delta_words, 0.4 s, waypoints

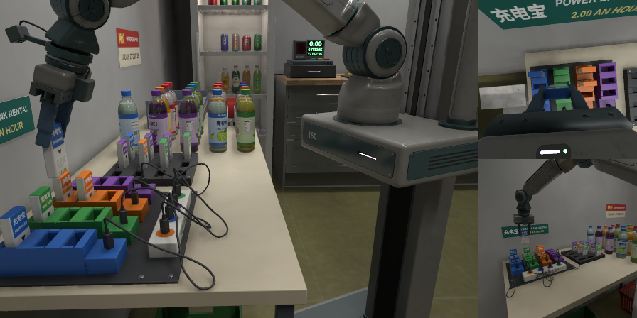R -322 145 599, -35 94 -1, -3 0 100, 45. Base. Camera 357, 0 30 95, 100 0 0

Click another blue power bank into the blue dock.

R right 2 down 43 near 71 tipaway 0 close 10
